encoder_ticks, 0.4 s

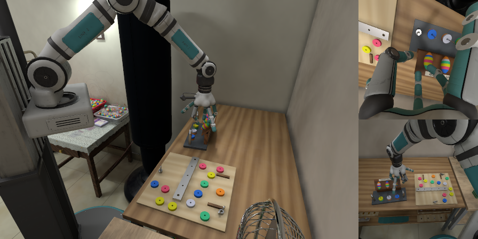R joints 8 43 91 0 45 -19, 643 -78 155, 1 0 -100, 98 19 1, 44, tips 0 -30 147, 112 -36 130, 17 24 146, -18 24 146, -113 -36 129. Torso joints 744. Camera 169 -811 612, 38 80 -46, 90 -43 1
2137,2537,3088,2053,2563,1829,44,0,-30,147,112,-36,130,17,24,146,-18,24,146,-113,-36,129,744

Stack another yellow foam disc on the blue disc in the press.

2247,2541,3116,2049,2533,1383,43,0,-30,147,113,-36,129,17,24,146,-17,25,146,-113,-36,129,744
